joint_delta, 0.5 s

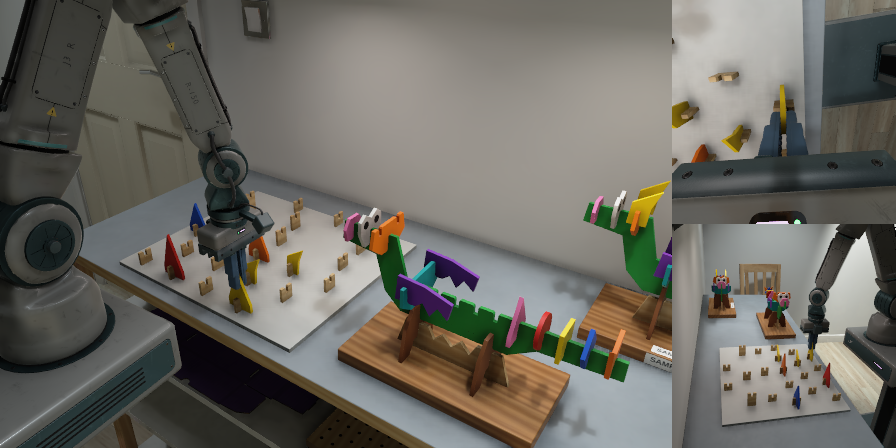R joints -1 23 -16 143 24 16 56, 357 -72 74, 0 0 -100, -100 6 0, 5. Torso joints 520. Base. Camera -261 -702 653, 73 49 -48, 55 -83 -2

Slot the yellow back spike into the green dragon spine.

R410416405491412593584495 B500500500
